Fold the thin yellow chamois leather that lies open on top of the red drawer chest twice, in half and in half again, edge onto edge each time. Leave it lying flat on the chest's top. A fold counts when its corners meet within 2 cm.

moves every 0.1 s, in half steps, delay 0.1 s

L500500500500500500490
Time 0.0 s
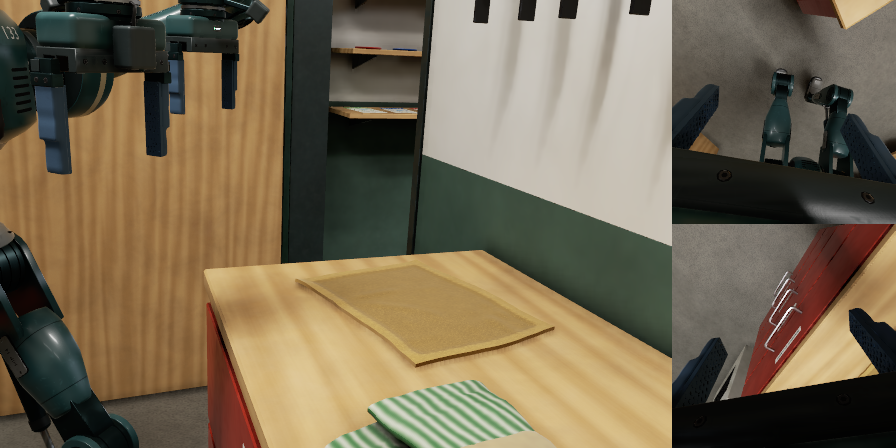C516 R449530394500600499544501590110e380486368 L452525481500600500455500411110e451481557

L512510489499504498500
L532524471499512498476
L553540451498520496500
L567552439497524495479
L573558433496526493500e525522441
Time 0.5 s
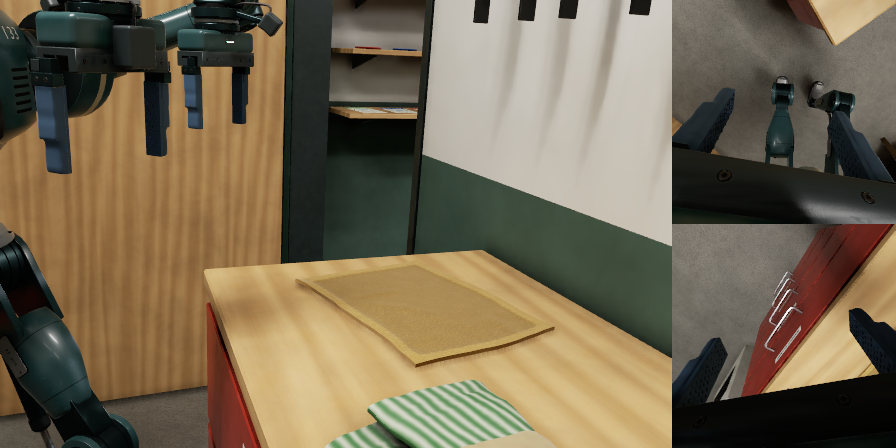C516 R449530394500600499544501590110e380486368 L460531474502600499446500416080e453483552

L575560433494528494483e522524440
L577560432494528494500e521528437
L577562432496528493488e519532433
L573564433496528493500e516536432
L573566433494528494495e513542432
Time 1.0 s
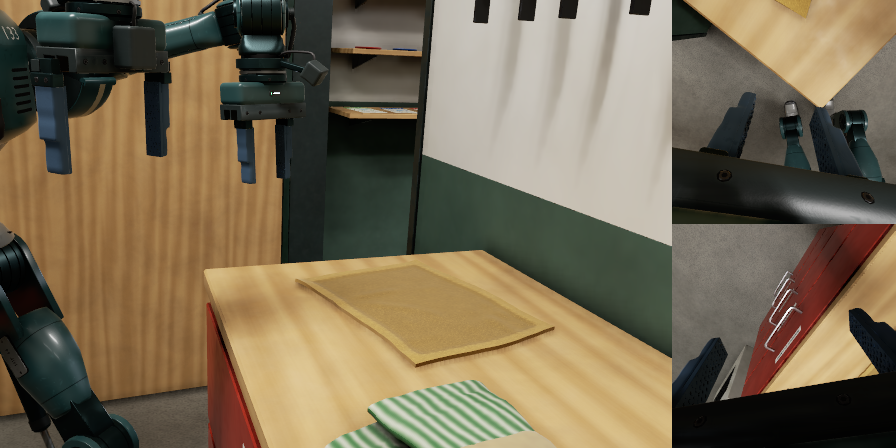C516 R449530394500600499544501590110e380486368 L479547456505600494427500432049e459490535

L572566434494526494500e508542430
L567564439496524493500
L555554450497520495500
L539540463497514495500
L523524479496508497500
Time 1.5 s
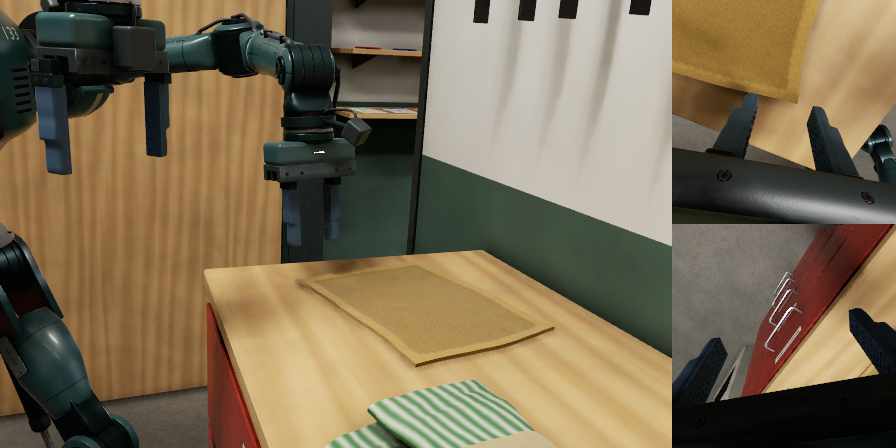C516 R450530394500600499544501590110e380486368 L496563441507599490414501449045e461501517

hold
hold
hold
L502500499
L498512496
L492532493501496497500
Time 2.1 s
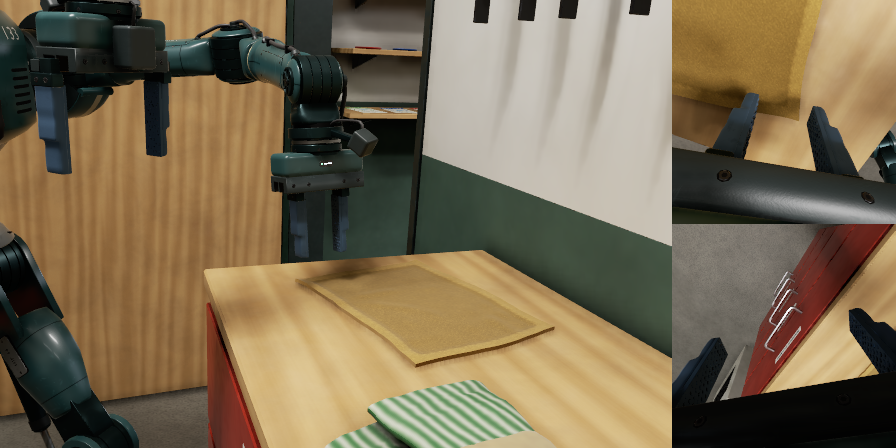C516 R449530394500600499544501590110e380486368 L498565439508599488413501451045e461504513

L490544494
L493546495500496500500
L496536497
L497520499
L500508500
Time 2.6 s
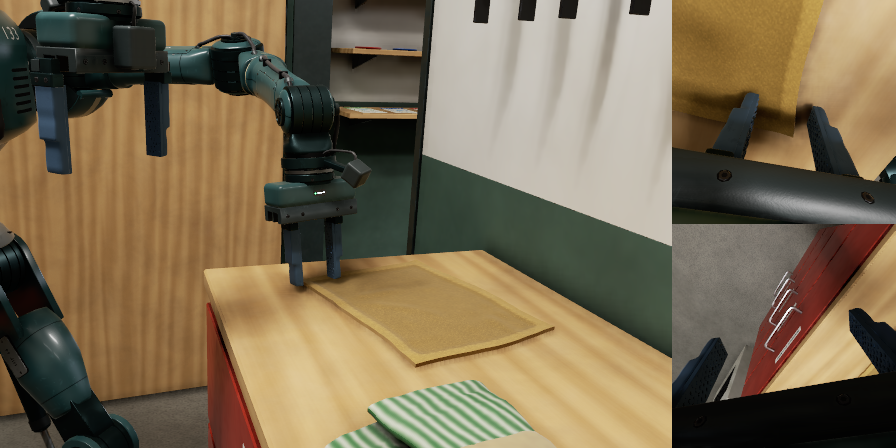C516 R449530394500600499544501590110e380486368 L496575437509599489415502448045e461508512

L501506502
L500506500
L500508500500500500487
L501508502
L502508504501500502476
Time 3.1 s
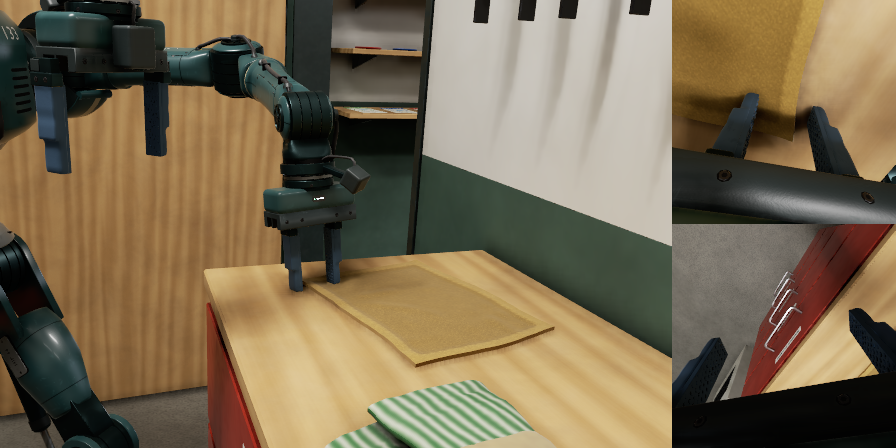C516 R449530394500600499544501590110e380486368 L496576437510599489415502448043e461509512

L504508503
L503508501501500502490
L504508503500500500490
L502508504500500500492
L502508504
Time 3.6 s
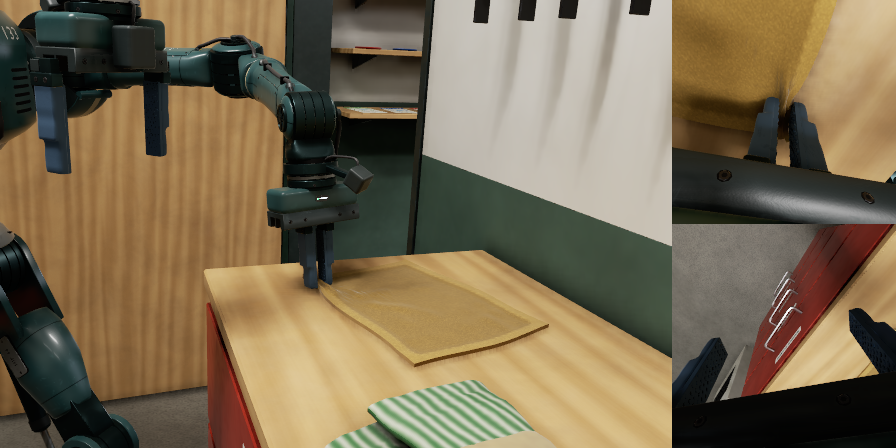C516 R449530394500600499544501590110e380486368 L497576438510599489415503448008e461509512

L502508504
L502508504
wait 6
L502510504
hold
L502508504
L502508504501500502500
hold
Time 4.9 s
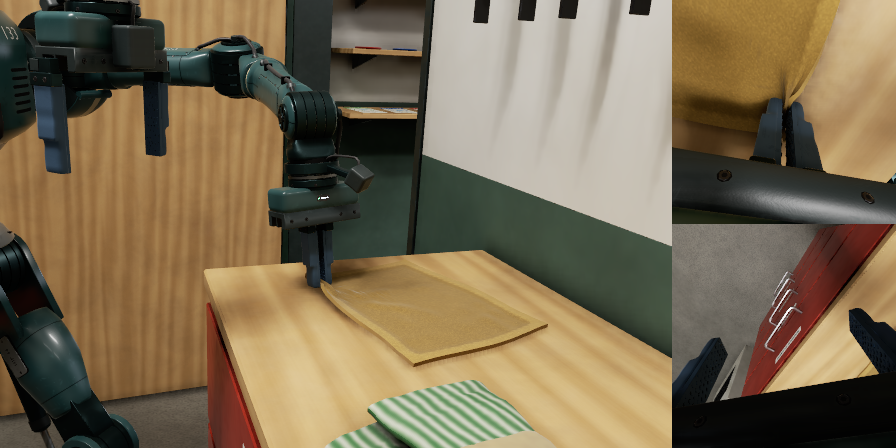C516 R449530394500600499544501590110e380486368 L497576438510599489415503448006e461509512

L501510502
hold
L501508502
hold
hold
hold
hold
hold
L501510502
hold
L501508502
hold
hold
hold
hold
hold
L501510502
hold
L501508502
hold
hold
hold
hold
L501510502
hold
L501508502
hold
hold
hold
L501510502
hold
L501508502
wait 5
R522512502499508498489 L489508506500502500500
R543526504497516495472 L478506510
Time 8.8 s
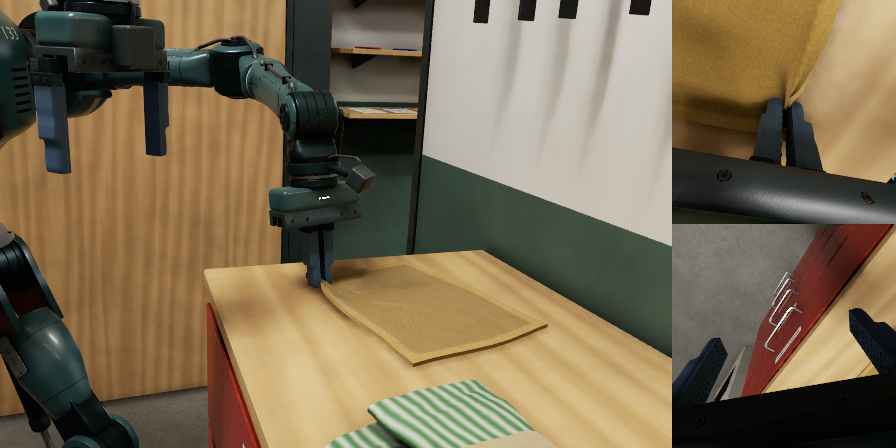C516 R449530394500600499544501590110e380486368 L497576438509599489414502448006e461510512

R560538506495522491500 L468504513501504502500
R567542507494526489469 L462502514501504502500
R571548510494528489500 L456500512500504500500
R572552511494530489475 L456500515500504500500
R569552511494530489500 L454500516501506502500
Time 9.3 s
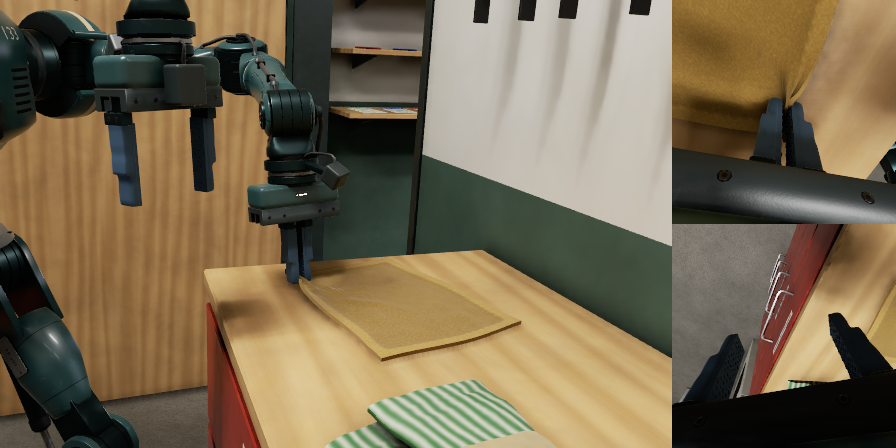C516 R464539396506600495561500579072e389490375 L489575441509599489413503451006e462508519

R567552511496530488485 L451498515501506502500e502490524
R565554515496530488500 L451498515500506500500e501484522
R563558516494528489496 L450500513500506500500
R559558516494528489500 L451502515501506502500
R551554518494526489500 L453502514501506502500
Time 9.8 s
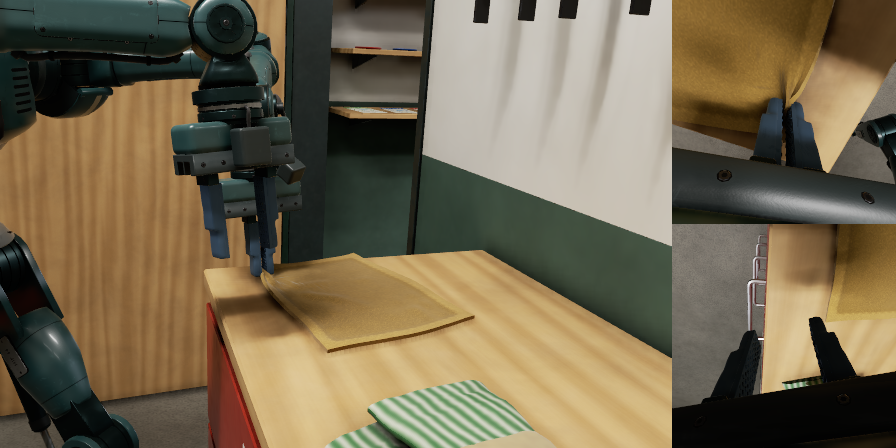C516 R482554399513598487580497560044e401498388 L476575445509599488410503456006e462505525

R537542514495520491500 L463500511
R525530509497514495500 L472502508500504500500
R514516504 L486502503
R504506503499502498500
R500500500 L500500500
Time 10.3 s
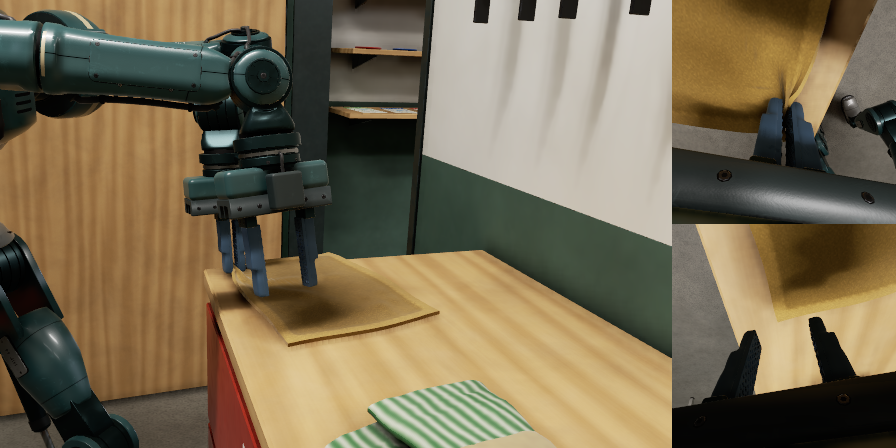C516 R491563403516597482588494546044e408505400 L468575448508599488409503459006e463505529

hold
R500502500
R503514501500498500500
R504530500499498498500
R505542502497496499500
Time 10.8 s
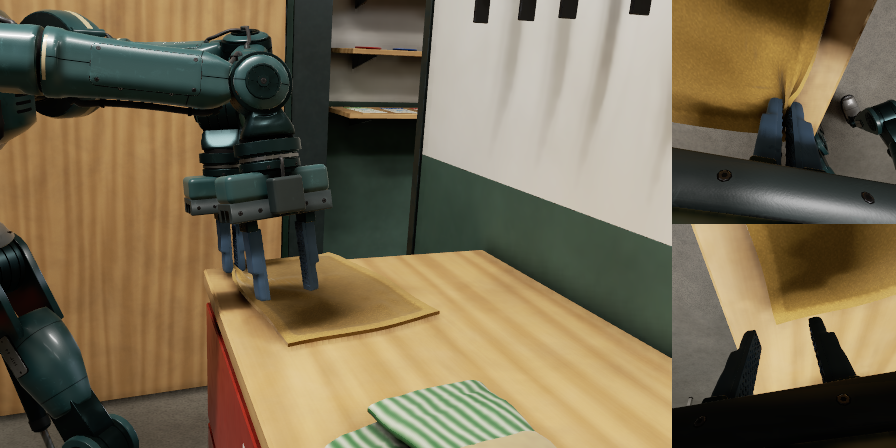C516 R491565403517597482588493547044e408505400 L468575448508599488409503459006e463505529

R504546500
R505542502499498498500
R503532501
R500520500
R499512498
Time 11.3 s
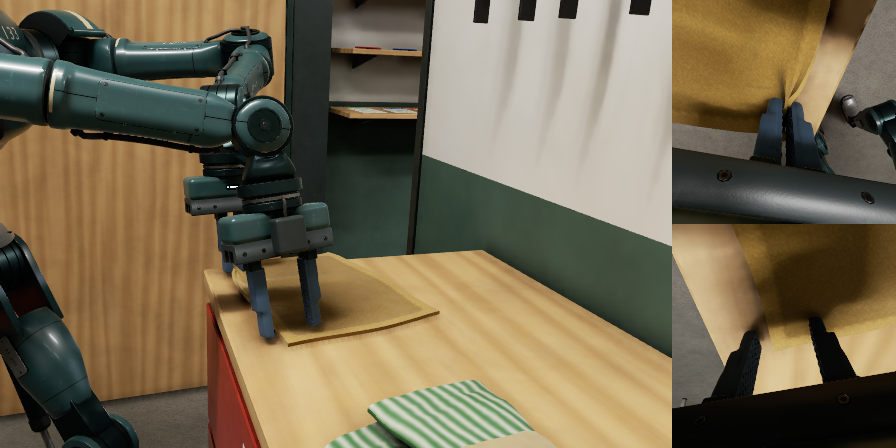C516 R492575403519596481587493548044e408511401 L468575448508599488409503459006e463505528

R500508500
hold
hold
R500510500500500500487
R503508501
R506508503502500499478
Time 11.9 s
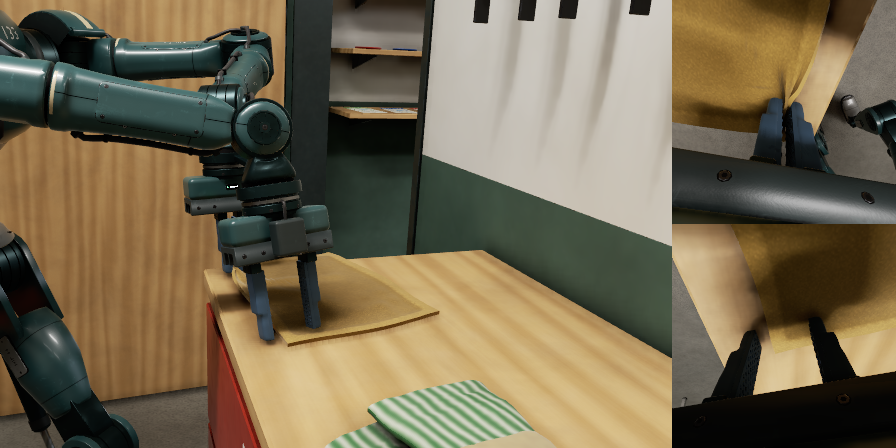C516 R492576403518596480587493548041e408512401 L468575448508599488409503459006e463505528

R509508504
R506508503500500500490
R504508503500500500490
R503508501501500502494
R503508501501500502495
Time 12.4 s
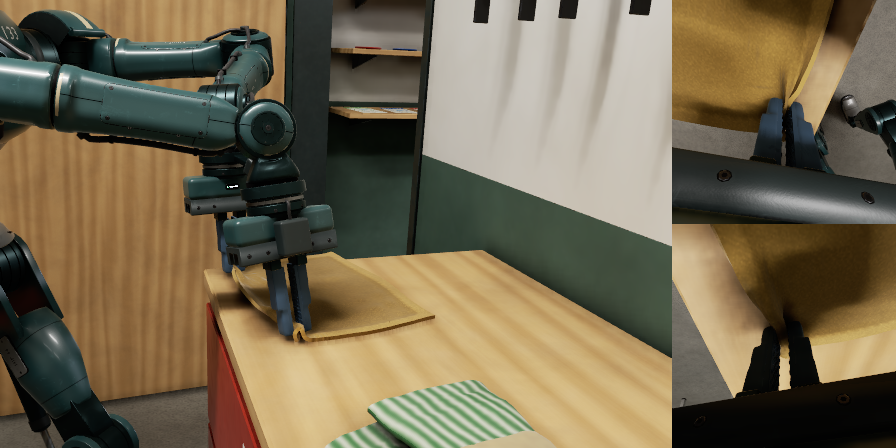C516 R493576404519596480587492548009e409512404 L468575448508599488409503459006e462505528

hold
R500510500
hold
hold
R486502494499508503500 L502496499500506500500
R469496485499518503500 L501490497501512497500
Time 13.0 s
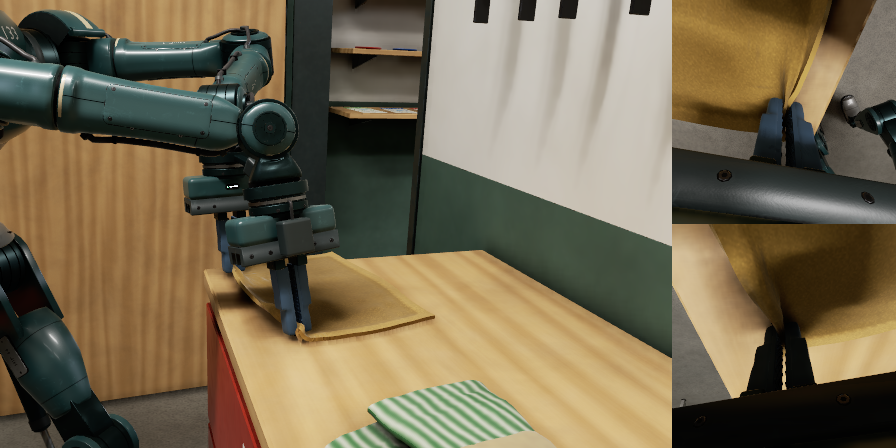C516 R494575404519596481588492548005e409513405 L468575448508599488409503460006e463505528

R455486476500526500500 L501482497501518497500
R448478476500532500500 L500478496503524496500
R445476477501534502500 L503478496503526496500
R446476479501534502490 L504480495501528497500
R448476480501534502500 L506480494501530497500
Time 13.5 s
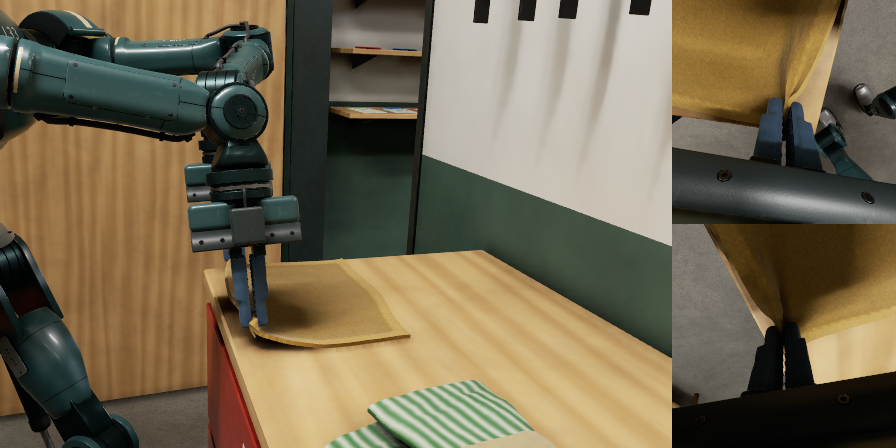C516 R481571398513596477597493524004e404506391 L468570447509599488403506478006e462503528

R457474482502532499500 L510476493501530497500e498484496
R482464487504522498500 L518464495505520497500
R510456493507510496500 L526454497507508496500
R537460501510498493500 L533460503510498493500
R550474505511492492500 L539472504511492492500
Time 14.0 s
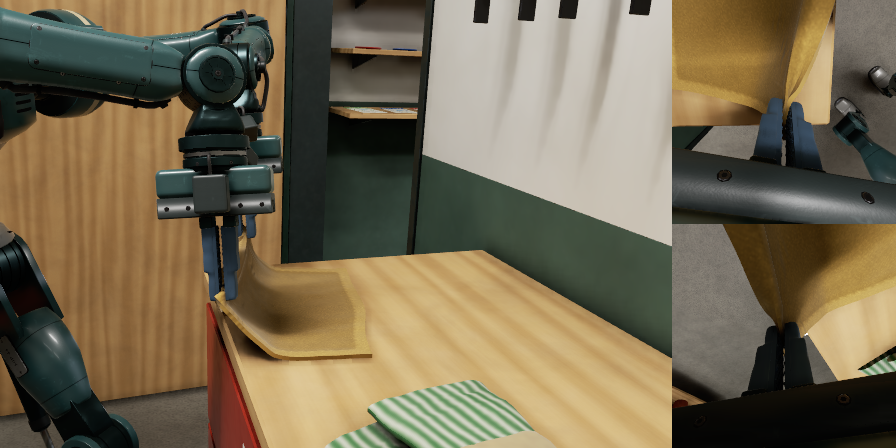C516 R476562395510597478599491504004e399500384 L473561446510599490401509496006e462499527

R548486504510494493500 L537484505510494493500
R536494503506498494500 L529492503506496494500
R519498501 L517498502503498496500
R506500499501500497500
hold
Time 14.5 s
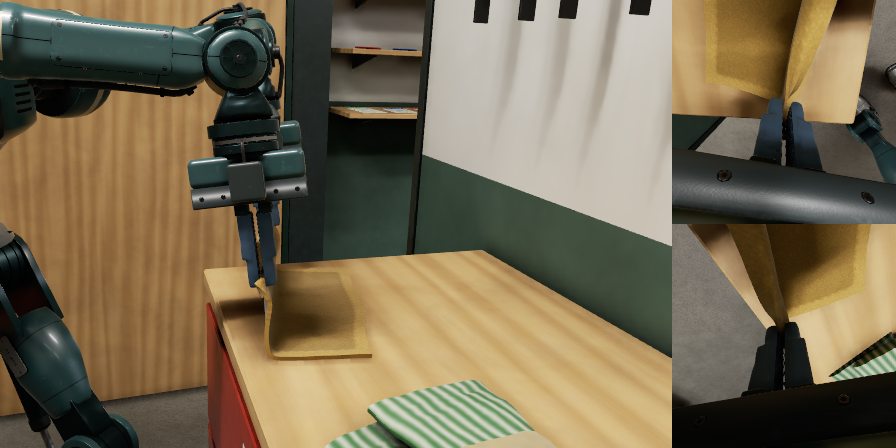C516 R485559396515598485599486507004e403502390 L480558446515599496401515492006e461496523

R500500500
hold
R503500501499500498500 L503502501501500497500
R515504499500502491500 L519506501502502492500
R530510500502504483500 L537512501502504483500
R538520500502504478500 L548522501502504478500
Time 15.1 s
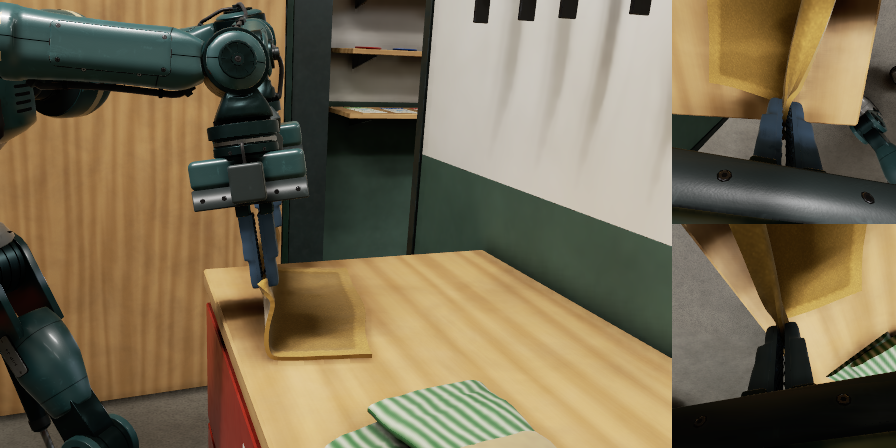C516 R487560396518597485598483507004e403502390 L481559447518598497402518493006e461496523

R543528500501504477500 L554530503502504478500
R541534501500504479500 L553536501501504481500e501510493
R536536499499504485500 L544538501501502486500
R524530498500502491500 L530532502502502490500
R515520499500500496526 L519524501500502496524
